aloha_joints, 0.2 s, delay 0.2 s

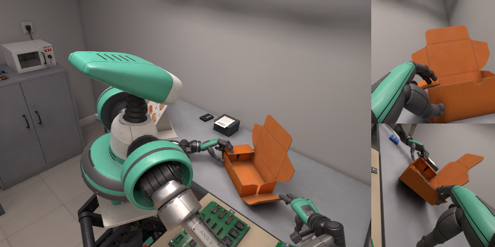R joints 35 60 -25 76 123 -72 -89, 518 -325 85, 24 36 -90, 19 89 41, 96, tips 15 -13 123, 24 118 119, 5 90 127, -10 40 66, -22 39 60. L joints 2 35 -27 110 44 5 10, 502 73 69, 58 -66 -49, -65 -1 -76, 53, tips 15 -13 125, 24 -80 126, 6 -81 125, -10 -40 66, -21 -39 60. Torso joints 259. Base. Camera -129 -663 843, 39 75 -54, 90 -44 5
[0.034, 0.614, -0.465, 1.925, 0.773, 0.093, 0.174, 0.55, 0.015, -0.013, 0.125, 0.024, -0.080, 0.126, 0.006, -0.081, 0.125, -0.010, -0.040, 0.066, -0.021, -0.039, 0.060, 0.611, 1.044, -0.442, 1.333, 2.146, -1.260, -1.553, 1.00, 0.015, -0.013, 0.123, 0.024, 0.118, 0.119, 0.005, 0.090, 0.127, -0.010, 0.040, 0.066, -0.022, 0.039, 0.060, 0.259, 0.000, 0.000, 0.000]

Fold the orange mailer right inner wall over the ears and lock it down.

[0.037, 0.606, -0.468, 1.903, 0.781, 0.060, 0.179, 0.40, 0.015, -0.013, 0.125, 0.024, -0.080, 0.126, 0.004, -0.053, 0.116, -0.010, -0.040, 0.066, -0.021, -0.039, 0.060, 0.624, 1.035, -0.450, 1.324, 2.136, -1.270, -1.555, 1.00, 0.015, -0.012, 0.123, 0.024, 0.096, 0.127, 0.008, 0.127, 0.119, -0.011, 0.041, 0.066, -0.022, 0.039, 0.060, 0.258, 0.000, 0.000, 0.000]
